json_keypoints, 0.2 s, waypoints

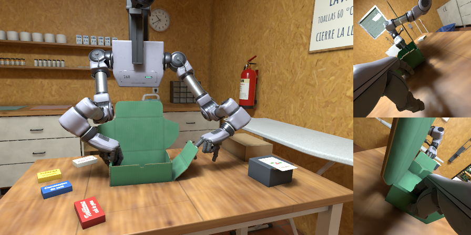R 523 -64 50, -10 8 -99, -11 99 9, 3, tips 13 39 123, 21 57 125, 5 58 125, -12 43 56, -28 40 51. L 474 313 57, 5 -22 -97, -19 96 -23, 75, tips 15 -3 125, 25 -92 126, 5 -94 125, -11 -40 67, -27 -37 60. Base. Camera 1334 123 380, -98 8 -17, 7 100 2
{"right": {"points": [534.6, -74.4, 169.1, 524.5, -75.9, 49.0, 521.9, -52.9, 51.1], "thumb": [13.1, 39.3, 122.9], "index": [21.4, 57.3, 124.6], "middle": [5.0, 57.7, 124.5], "ring": [-11.8, 43.0, 55.7], "little": [-27.7, 39.8, 51.1]}, "left": {"points": [467.5, 339.3, 173.7, 464.6, 357.9, 46.0, 482.4, 267.2, 67.7], "thumb": [15.3, -3.4, 124.6], "index": [24.6, -92.2, 125.8], "middle": [5.0, -94.4, 125.4], "ring": [-11.3, -39.9, 66.5], "little": [-27.0, -37.2, 59.8]}, "base": [0.0, 0.0, 0.000]}

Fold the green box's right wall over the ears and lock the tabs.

{"right": {"points": [533.5, -73.2, 162.5, 523.0, -73.2, 42.6, 520.8, -53.4, 44.4], "thumb": [18.6, 69.1, 107.9], "index": [20.3, 41.0, 117.5], "middle": [5.0, 43.0, 116.8], "ring": [-11.9, 43.3, 56.5], "little": [-27.3, 39.1, 51.6]}, "left": {"points": [472.6, 317.0, 173.4, 471.4, 323.4, 47.4, 484.9, 249.6, 67.5], "thumb": [15.2, -11.7, 124.7], "index": [23.6, -82.2, 125.8], "middle": [5.0, -83.4, 125.4], "ring": [-11.1, -39.9, 66.4], "little": [-27.0, -36.8, 60.5]}, "base": [0.0, 0.3, 0.000]}
